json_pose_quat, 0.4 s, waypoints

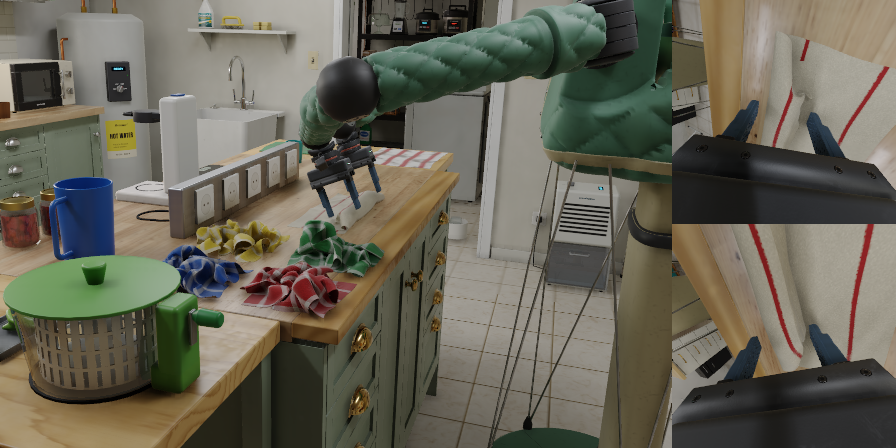R 648 -65 951, -39 0 -92, 92 0 -39, 68. L 649 136 951, -38 0 -92, 92 0 -38, 68. Base. Camera 139 1725 1400, 30 -91 -28, -95 -32 2
{"right": {"position": [0.648, -0.065, 0.951], "rotation": [0.140, -0.694, -0.691, 0.142], "gripper": 0.068}, "left": {"position": [0.649, 0.136, 0.951], "rotation": [0.138, -0.694, -0.692, 0.139], "gripper": 0.068}, "base": [0.000, 0.000, 0.000]}

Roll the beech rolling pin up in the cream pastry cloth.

{"right": {"position": [0.648, -0.066, 0.983], "rotation": [0.174, -0.686, -0.683, 0.176], "gripper": 0.083}, "left": {"position": [0.650, 0.136, 0.982], "rotation": [0.172, -0.687, -0.685, 0.174], "gripper": 0.082}}
